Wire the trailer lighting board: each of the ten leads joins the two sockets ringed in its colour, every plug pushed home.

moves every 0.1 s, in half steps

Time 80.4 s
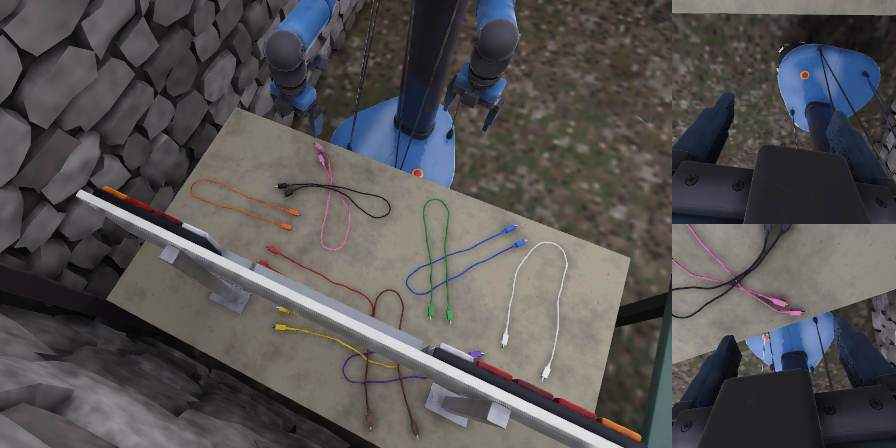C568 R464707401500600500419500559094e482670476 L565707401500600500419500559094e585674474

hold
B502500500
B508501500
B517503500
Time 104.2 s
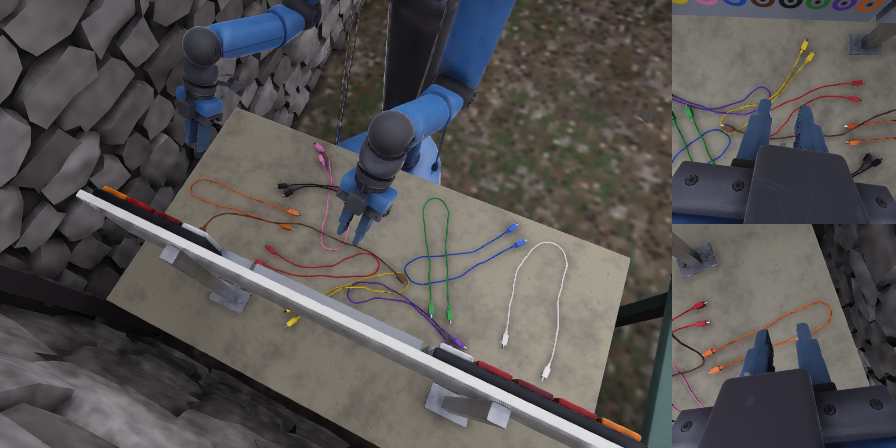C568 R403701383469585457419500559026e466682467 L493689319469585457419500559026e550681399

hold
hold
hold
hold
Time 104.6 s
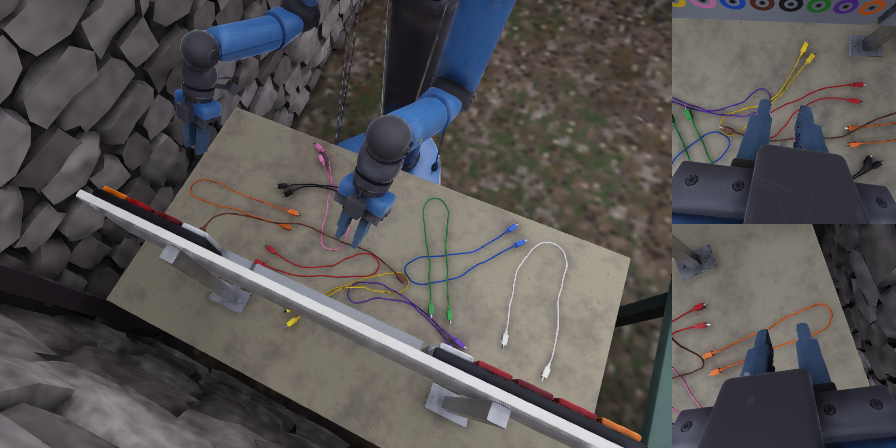C568 R403702382469585457419500559026e466682466 L492689318469585457419500559026e550681399

hold
hold
R499510498e500508500 L499510498e500508500
R499524498e500524500 L499524498e500524500
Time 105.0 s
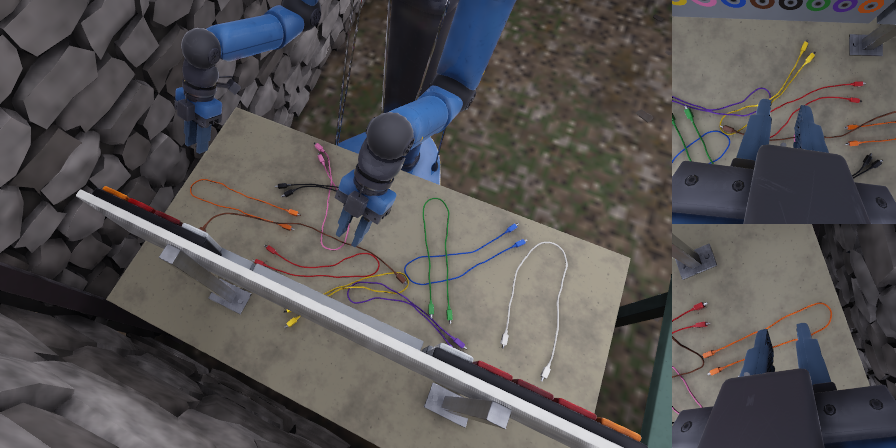C568 R403701382469585457419500559026e466682466 L492689318469585457419500559026e550682399

R500538500e500538500 L500538500e500538500
R500548500e501542502 L500548500e502544503
R500550500e502542503 L500550500e503542505
R501544502e501540502 L501544502e502540503
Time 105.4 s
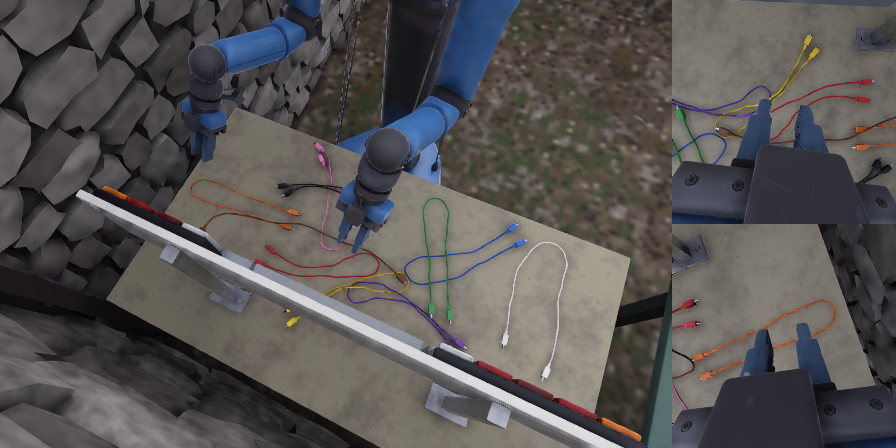C568 R403712382469585457419500559026e466691467 L492700318469585457419500559026e551690400

R501540502e501540502 L501540502e501540502
R500538500e500540500 L500538500e499540498
R500538500e499540498 L500538500e499540498
R500534500e498540497 L500534500e498540497
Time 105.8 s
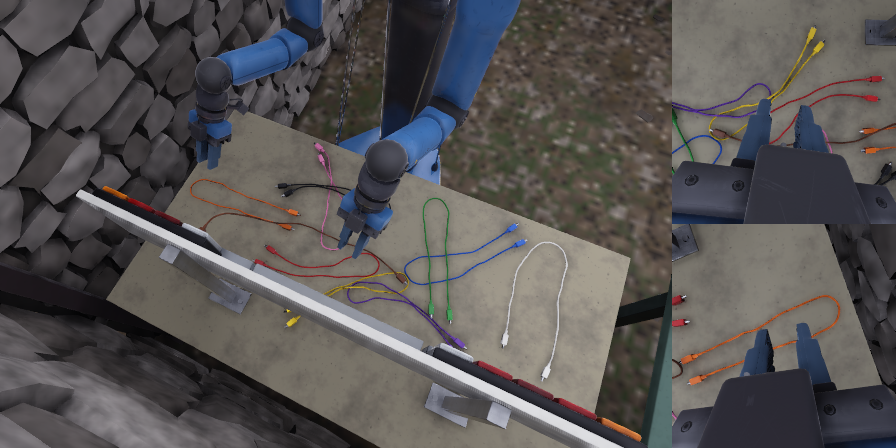C568 R403721382469585457419500559026e466700467 L492709318469585457419500559026e551699400

R500520500e497534495 L500520500e495534493
hold
hold
hold
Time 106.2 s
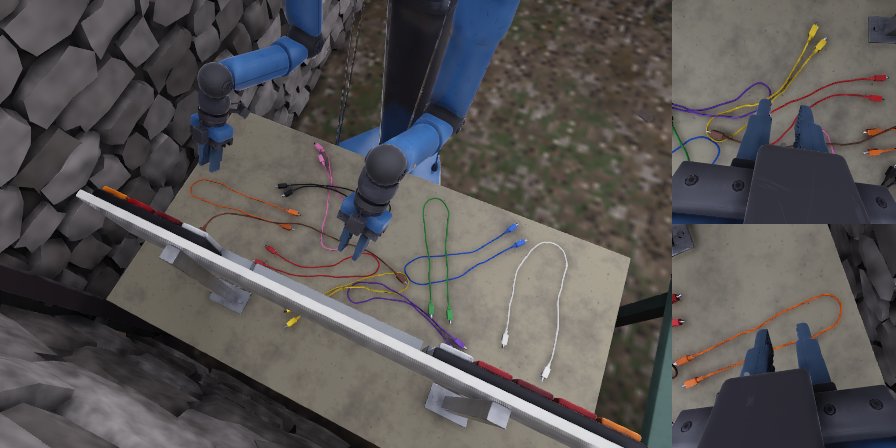C568 R403724382469585457419500559026e466704466 L492711318469585457419500559026e550704399

L501502502
hold
L504504499500496500500
L510512498503486500500
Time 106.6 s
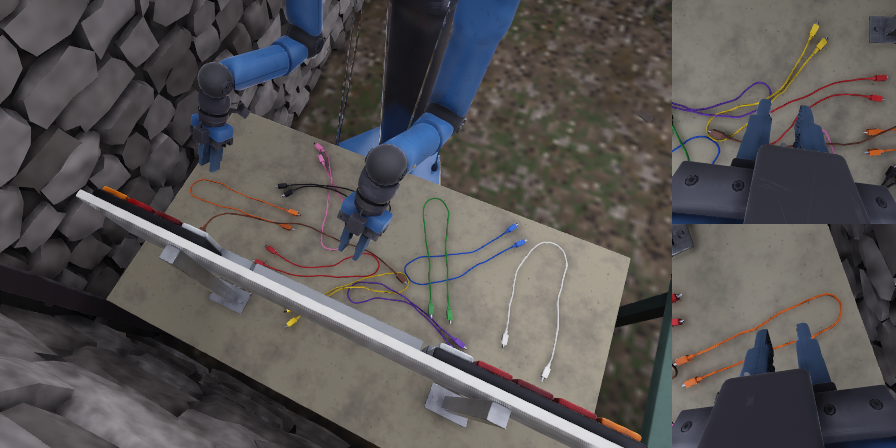C568 R403724382469585457419500559026e466704466 L493712318469585457418500558026e550703399

L525524497504472499500
L541540496507454500500
L551552493507442500500
L556556492507436500500
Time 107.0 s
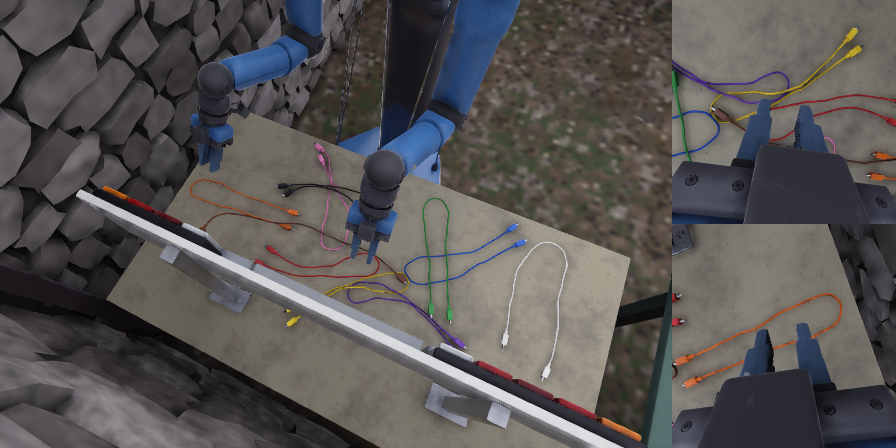C568 R403724382469585457419500559026e466704466 L500720317484587453404498529026e553704402

L558558496509434499500
L555560495507434500500
L555562495506432498500
L552564498504432499500
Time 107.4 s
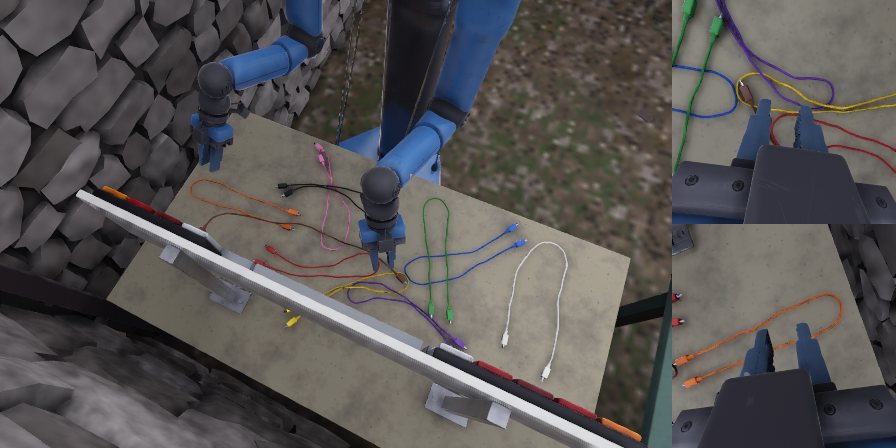C568 R403724382469585457419500559026e466704466 L513734316508590456402498479026e553704403

L548564498504434499500
L545562498504436499500
L536554499503446500500
L524538500500462500500
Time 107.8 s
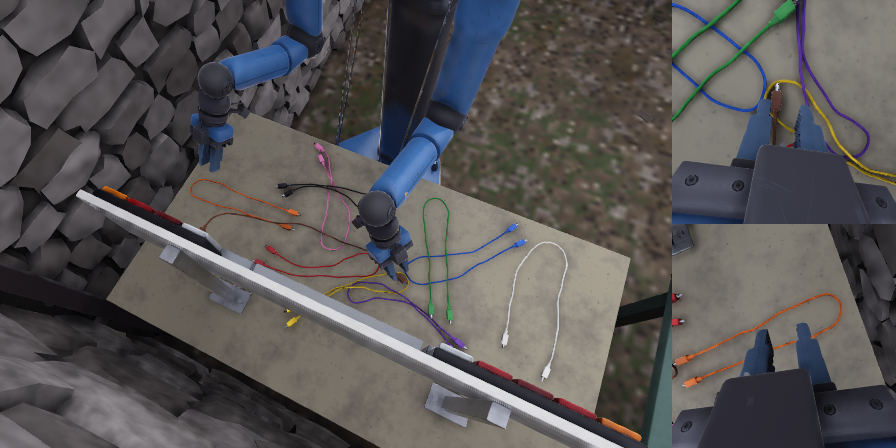C568 R403724382469585457419500559026e466704466 L523747316526591467422500437026e552704400

L514520500500478500500
L506508501
hold
L500498500500500500500
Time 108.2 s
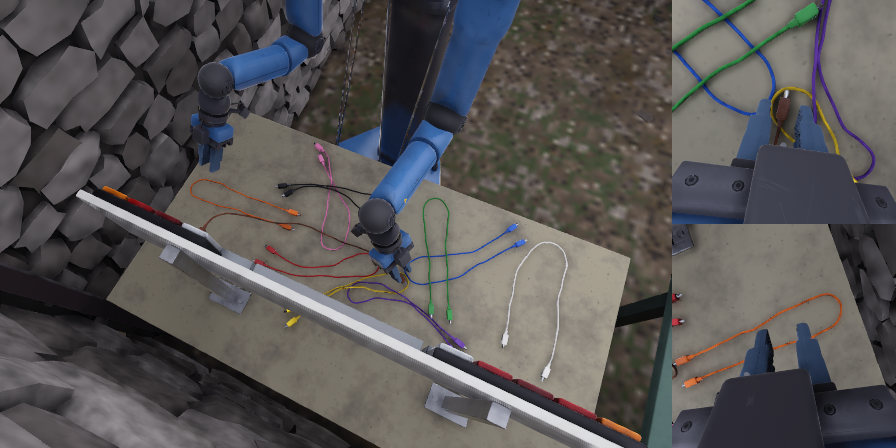C568 R403724382469585457419500559026e466704466 L524750316530591470429500430026e551704400

L500498500
L502504499
L502512496500504500500
L504520495500506500500
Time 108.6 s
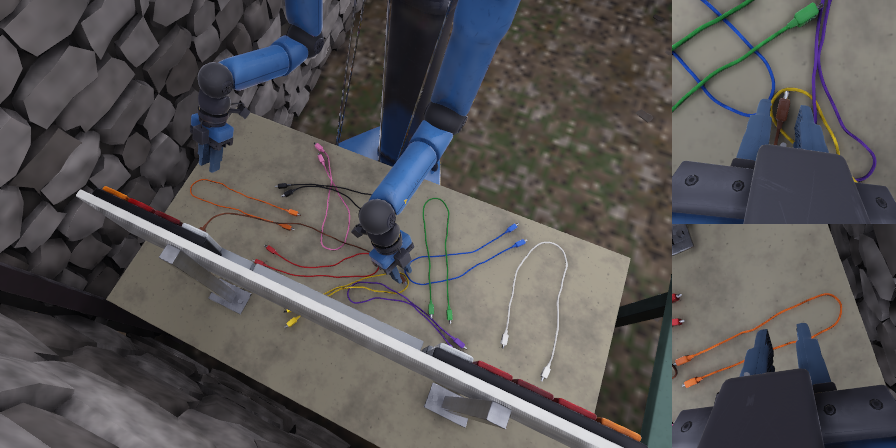C568 R403724382469585457419500559026e466704466 L525751315529591470428500430026e551704400

L504530495
L502532496500502500500
L502526499
L502516499500502500474
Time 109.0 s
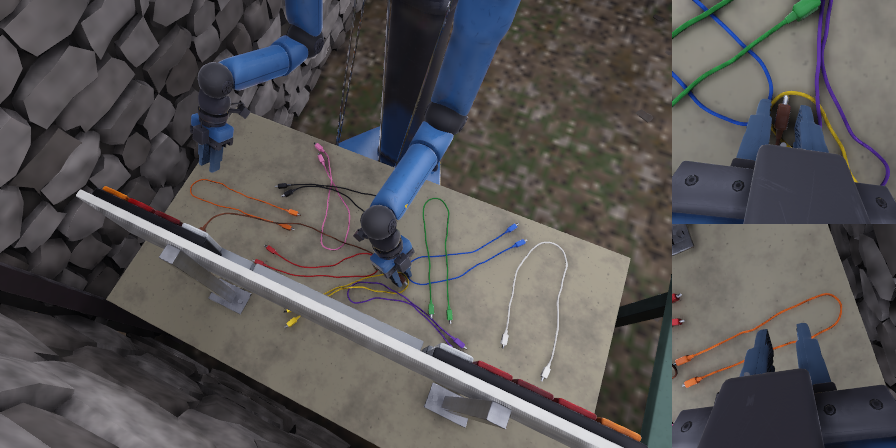C568 R403724382469585457419500559026e466704466 L525757314529591469427500432026e552704400

L500508500
hold
L502504499500500500500
L498504497
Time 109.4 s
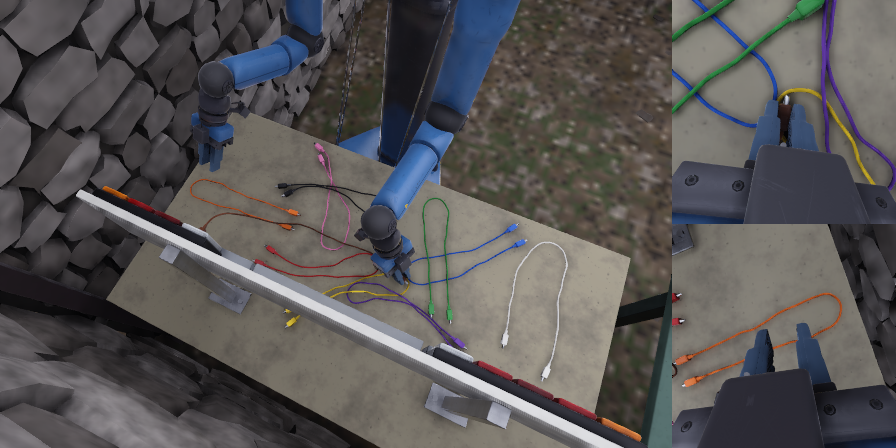C568 R403724383469585457419500559026e466704466 L525758314529591469427500432012e551704400

hold
hold
hold
hold
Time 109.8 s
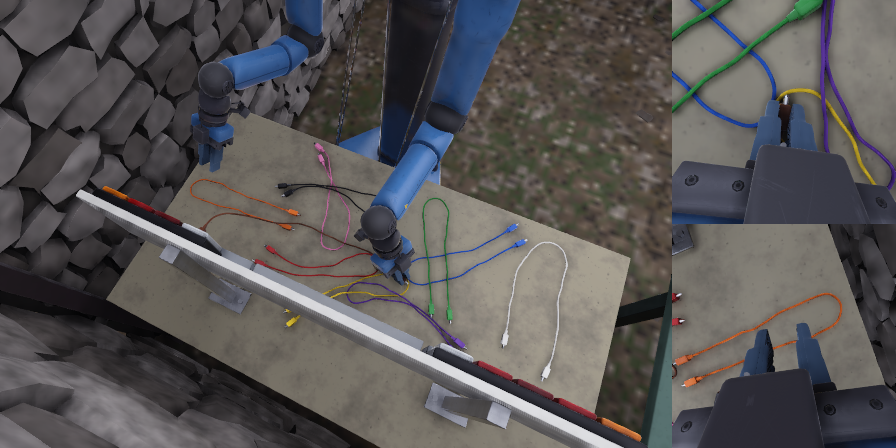C568 R403724382469585457419500559026e466704466 L525758314529591469427501432012e552704400

L499490508498496501500
L498472526498490501500
L499458557500482500500
L498458587500476500500
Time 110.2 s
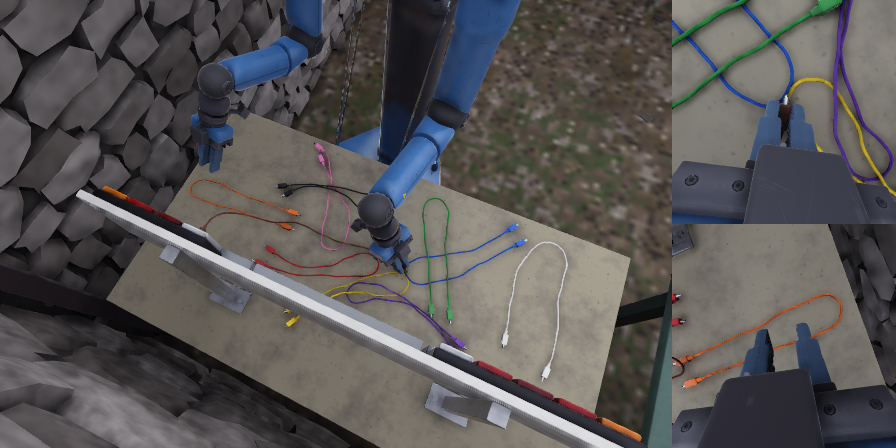C568 R403724382469585457419500559026e466704466 L525751323532590471434500425012e553704403

L499486603500474500500
L501518602502474499500
L503534574502480499500
L502534540503486500500
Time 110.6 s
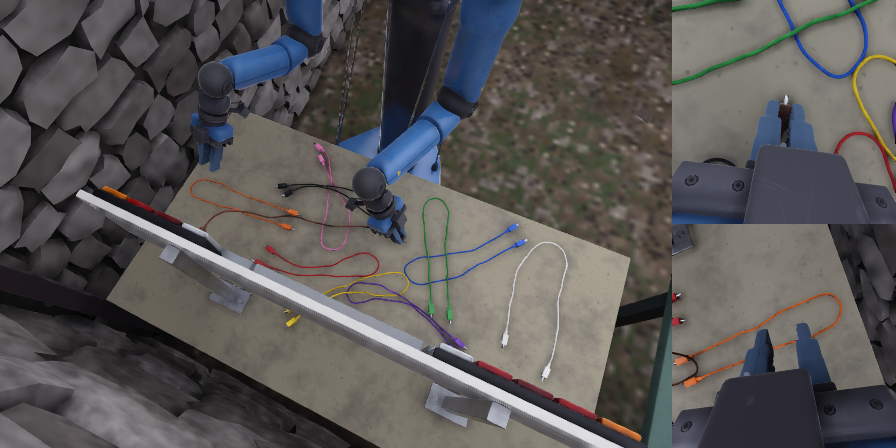C568 R403724382469585457419500559026e466704466 L525755342536590477447500415012e560704411

L500526517
L498514504500498500514
hold
hold
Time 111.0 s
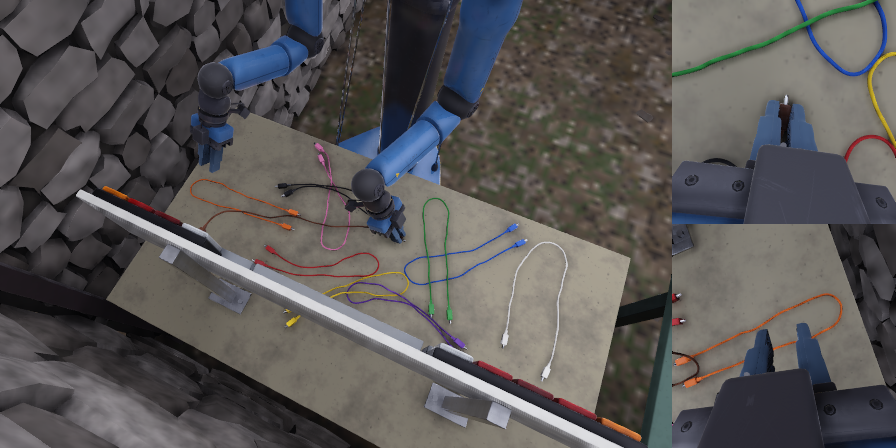C568 R403724382469585457419500559026e466704466 L525758343537590478448500414019e560704412

L501500502
hold
L500500500
hold
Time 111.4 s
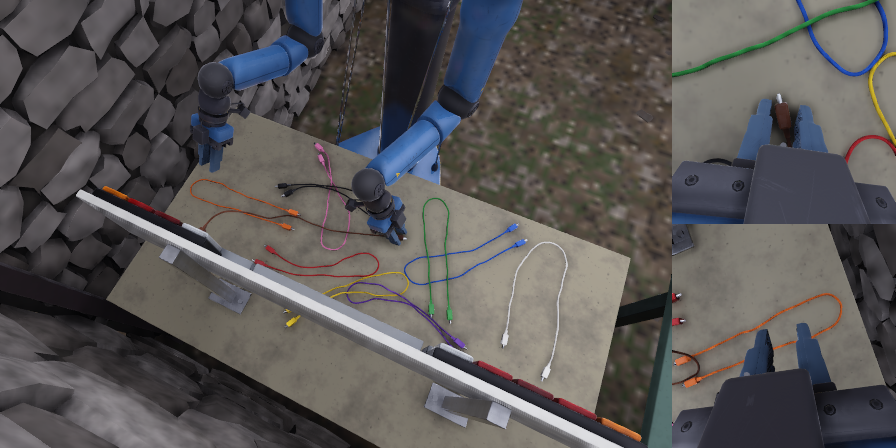C568 R403724382469585457419500559026e466704466 L525758343537590478448500414026e560704412

R500500500
hold
hold
L500482500
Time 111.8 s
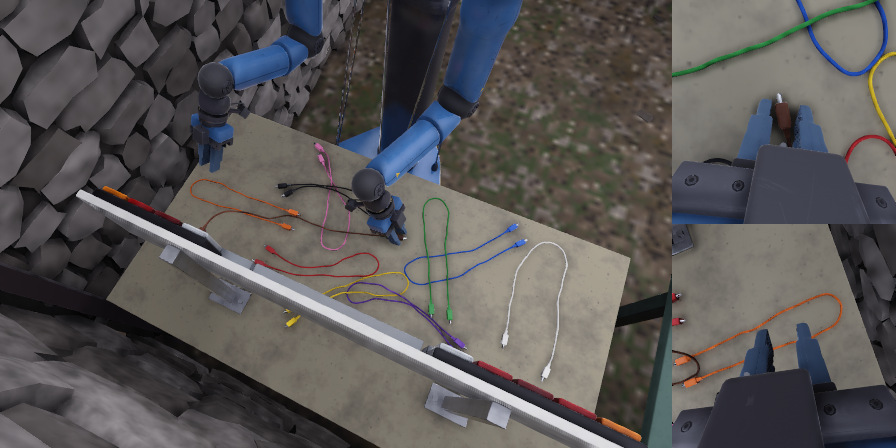C568 R403724382469585457419500559026e466704466 L525757343537590478448500414026e560704412

L500466500
L500460500
L500462500
L500476500
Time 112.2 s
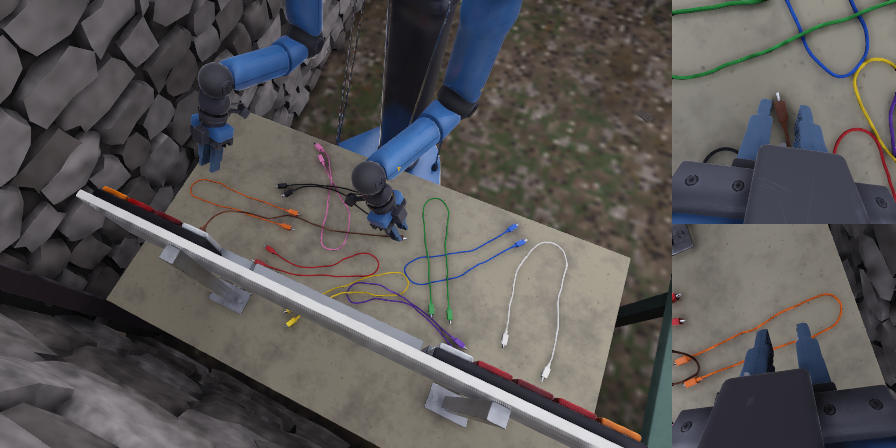C568 R403724382469585457419500559026e466704466 L525749343536591478448500414026e560704412

hold
hold
hold
L502486496500502500500
L507472485
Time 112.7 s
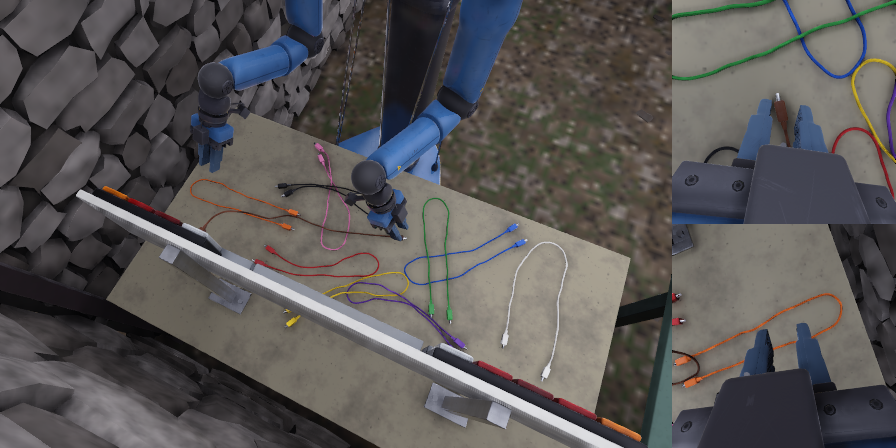C568 R403724382469585457419500559026e466704466 L525748342536590478448500415026e560704412

L519468455500504500500
L532472424502506499500
L539480406502506499500
L543488398499506498500
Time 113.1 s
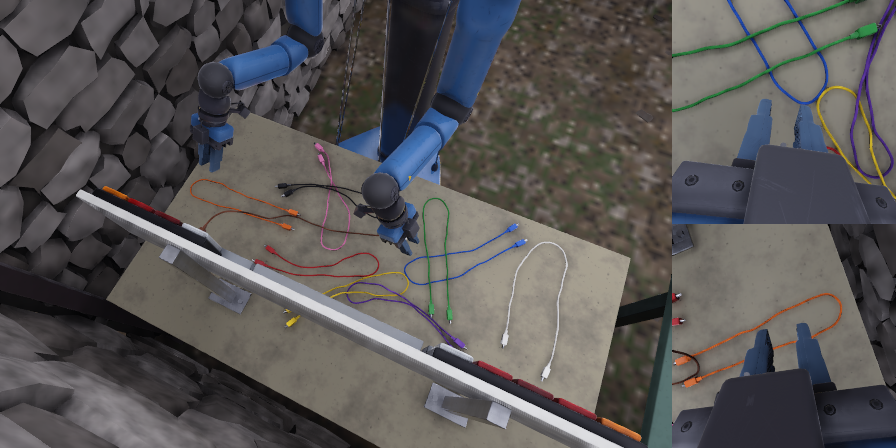C568 R403724382469585457419500559026e466704466 L531742328536591477445501417026e555704406

L546494395499508498500
L546496395499508498500
L547498396499508498500
L548502395498510501500
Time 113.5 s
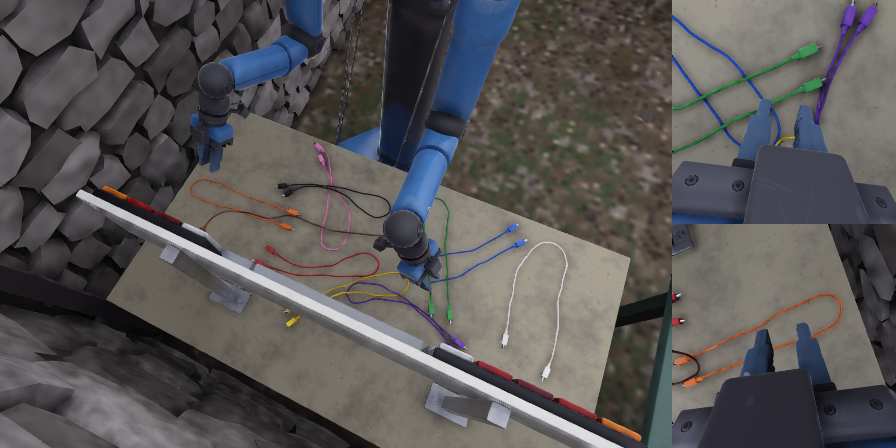C568 R403724382469585457419500559026e466704466 L540741308535590476441501419026e551702392

L548508395498510501500
L549516399498510501500
L545526407498510501500
L540534418500510500500
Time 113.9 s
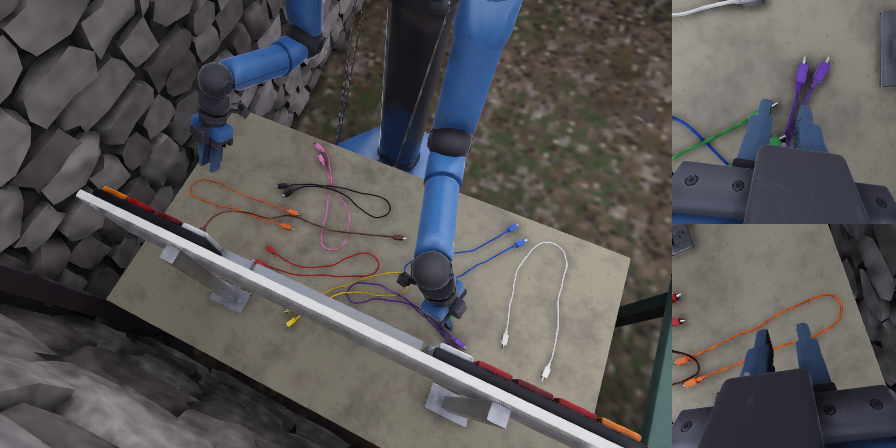C568 R403724382469585457419500559026e466704466 L552745283532591473435501424026e551698377

L529530440500508500500
L516522464498506501500
L506512484
hold
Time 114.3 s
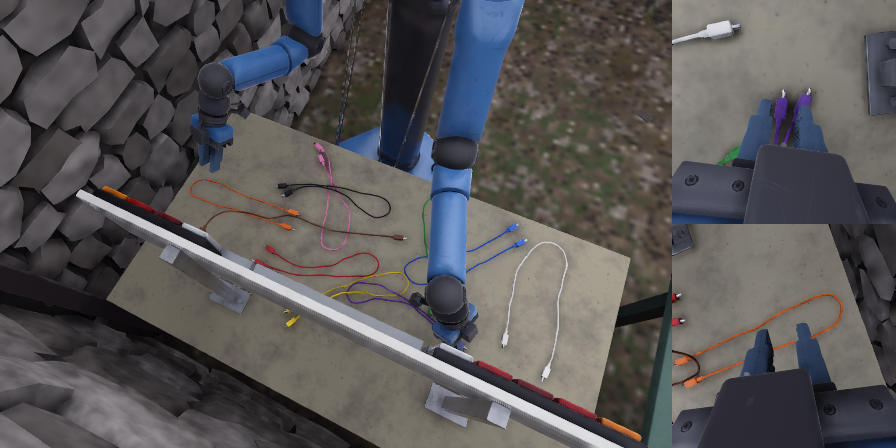C568 R403724382469585457419500559026e466704466 L557750274531591471431500427026e551695370

hold
hold
hold
L497502478502500503534
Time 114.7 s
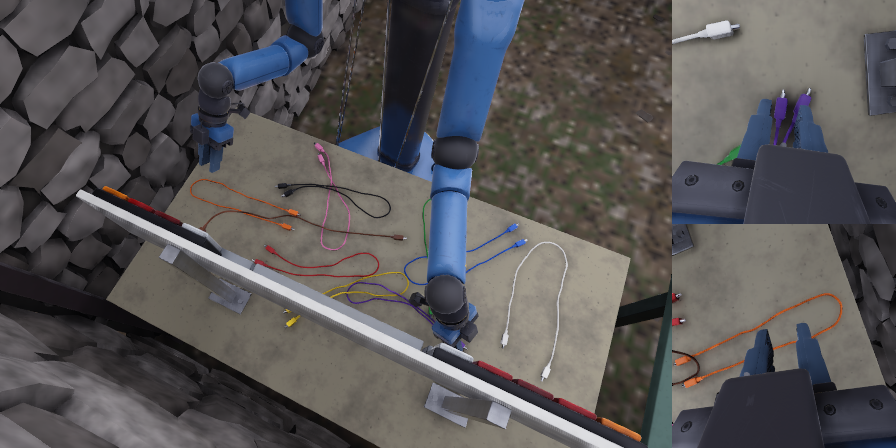C568 R403724382469585457419500559026e466704466 L556750274531591471431500427026e551695370

L495506455506498505500
L495504447507498507500
L493504456506500508500
L496512466503500505500
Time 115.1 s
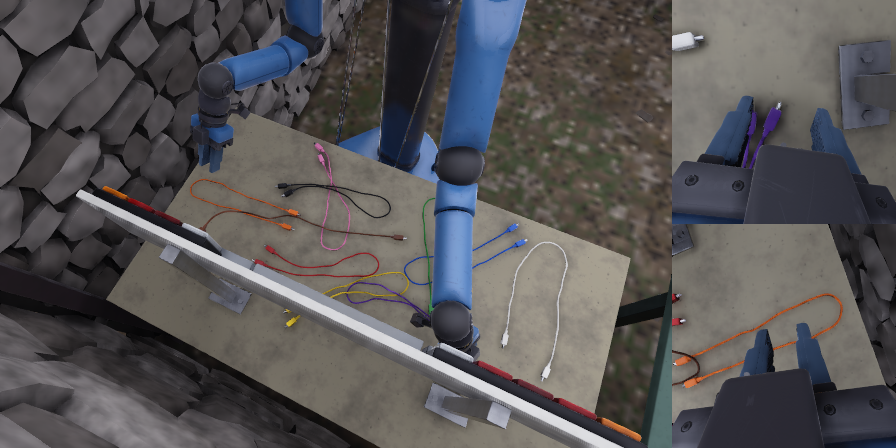C568 R403724382469585457419500559026e466704466 L555751263526593476432500427060e551688357

L498520477502500503500
L499518488
L499510496
L499512498
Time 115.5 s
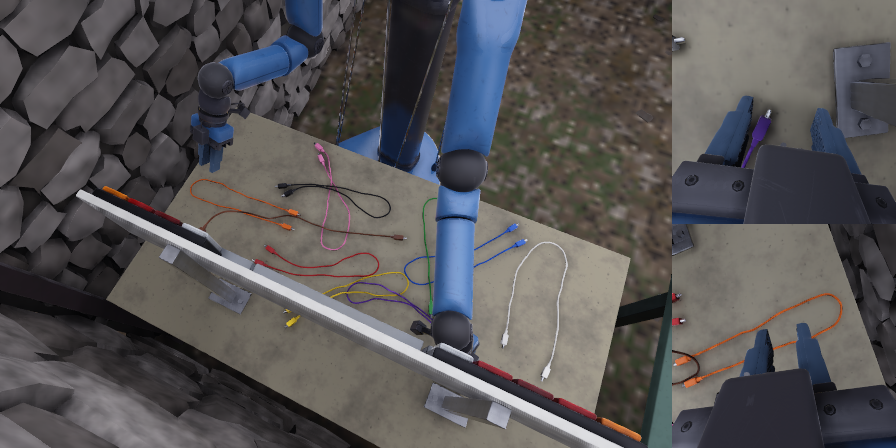C568 R403724382469585457419500559026e466704466 L555755261525594477432500427060e550684352

L500516500
L498514501
L501508502
L506502505
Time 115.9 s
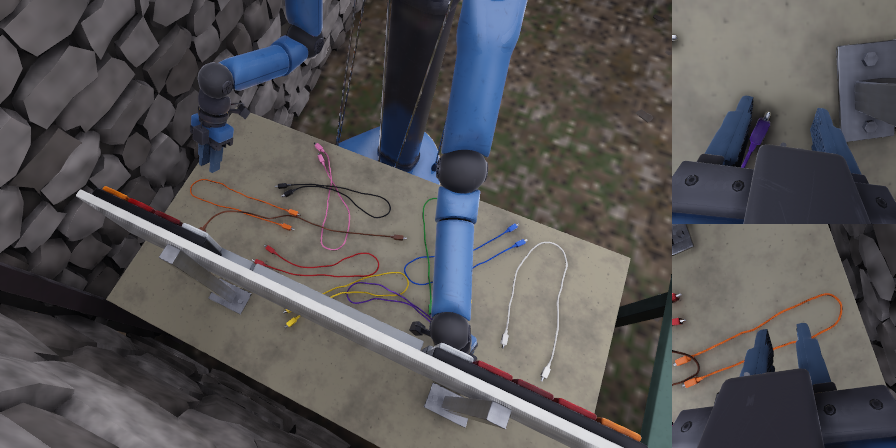C568 R403724382469585457419500559026e466704466 L555758261525594476432500427060e550683352

L510500515
L508502521
L503502525
L500504524
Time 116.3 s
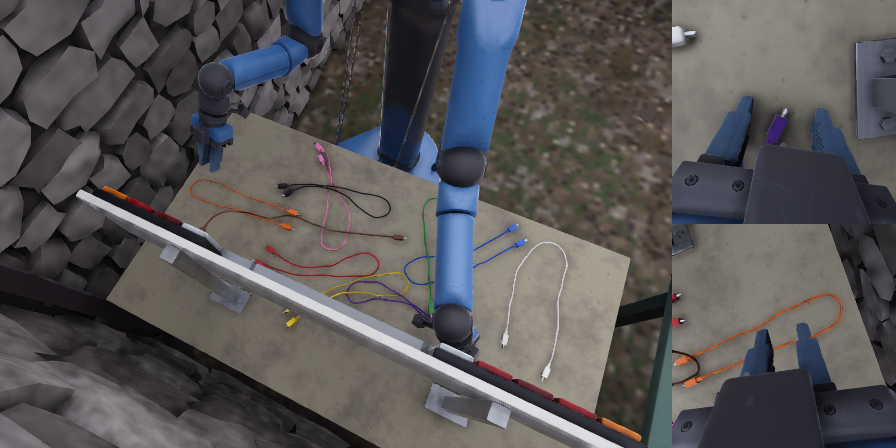C568 R403724382469585457419500559026e466704466 L556758265525594476432500427060e551687356

L501502522
L503502518
L505498514
L501482504
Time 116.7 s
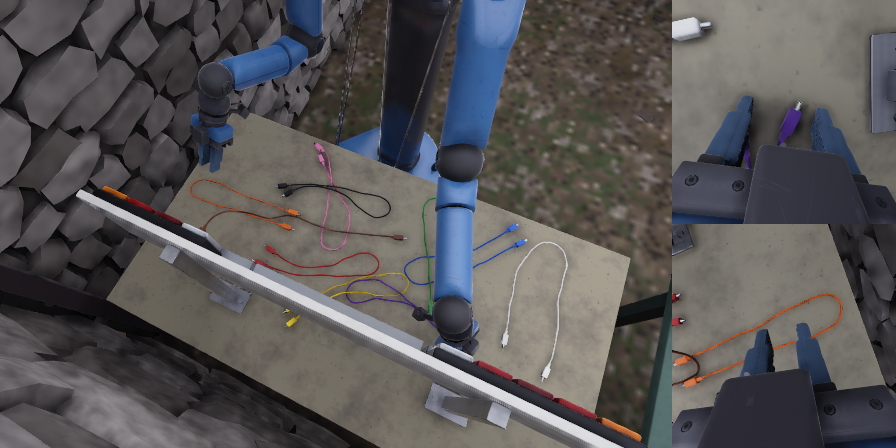C568 R403724382469585457419500559026e466704466 L557758269525594477432500427060e552690361

L497464500500500500466
L497460520493500493500
L499466540489502488500
L500480534491502491500
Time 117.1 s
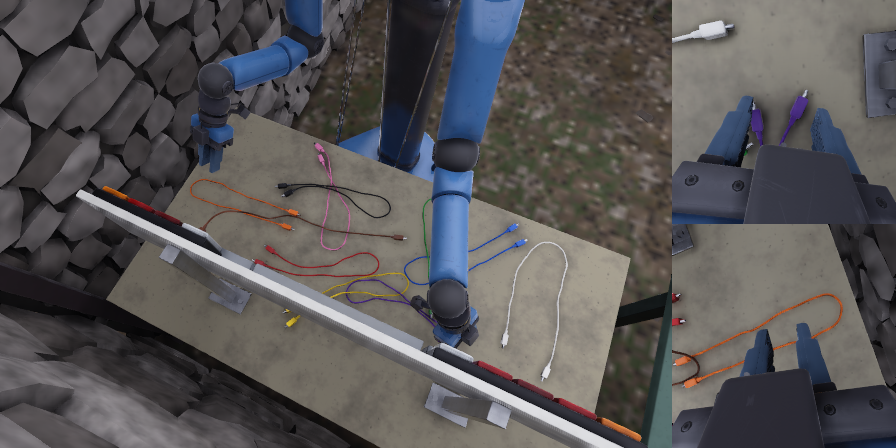C568 R403724382469585457419500559026e466704466 L556751273529592472431500427060e552694368

hold
hold
hold
hold
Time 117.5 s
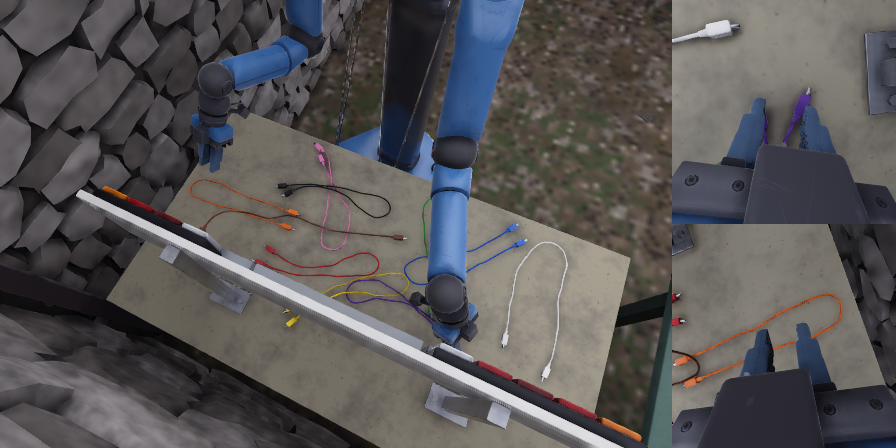C568 R403724382469585457419500559026e466704466 L556750274530591471431500427030e551695370

hold
hold
L504504512500482500500
L508512521500464500500
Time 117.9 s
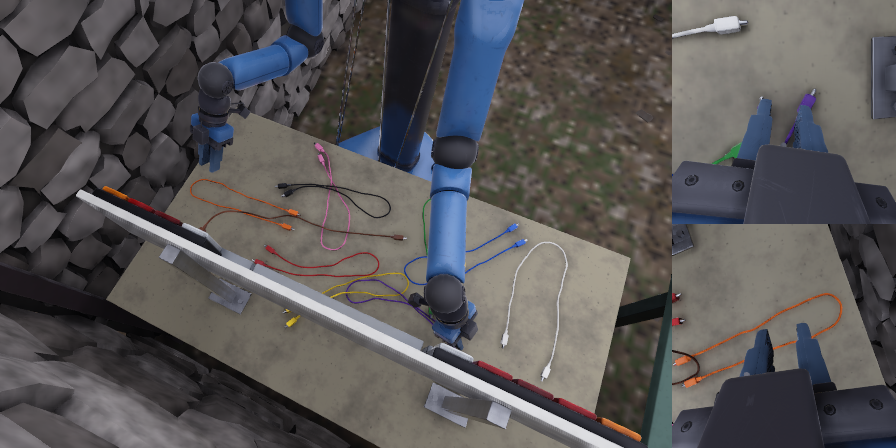C568 R403724382469585457419500559026e466704466 L557750276533591474438500421026e551695370

L508520521500462500500
L508524519502468499500
L506526515502474499500
L504524512500482500500
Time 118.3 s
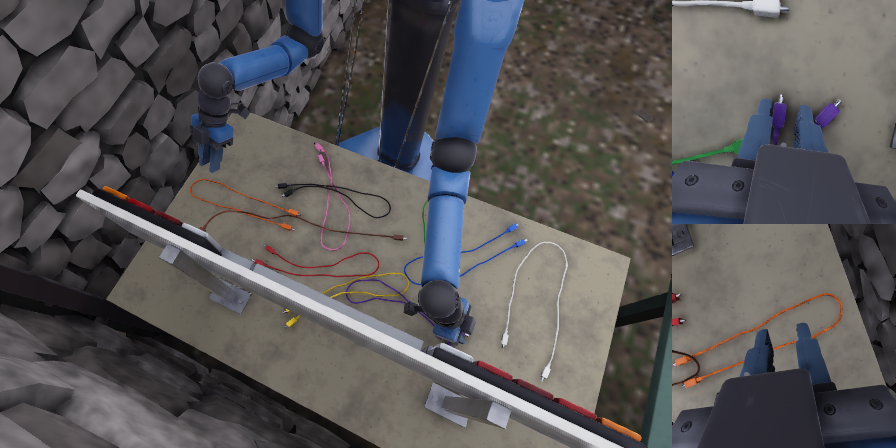C568 R403724382469585457419500559026e466704466 L558756280539591483458501409026e550694368

L503520508500490500500
L502514503500496500474
L500506500
hold
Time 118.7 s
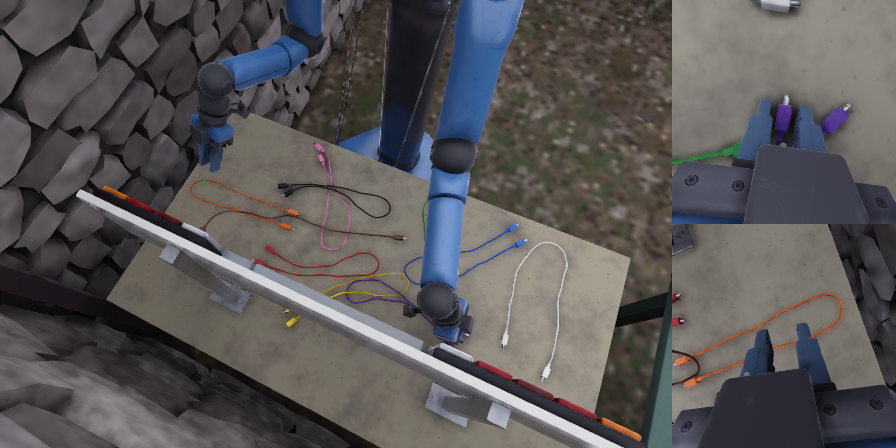C568 R403724382469585457419500559026e466704466 L559758280539591484460501408026e550694368

hold
hold
hold
hold
hold
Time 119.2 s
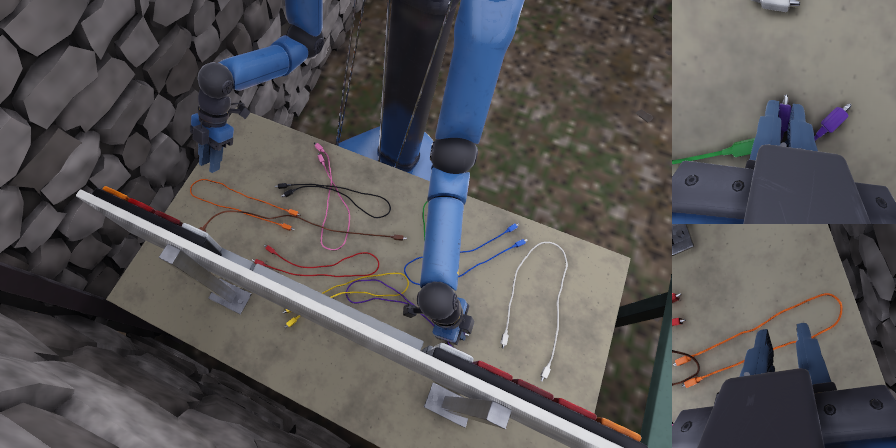C568 R403724382469585457419500559026e466704466 L559758280539591484460500408012e550694368

L503486508
L511470519500502503500
L524454542
L535448561502502503500
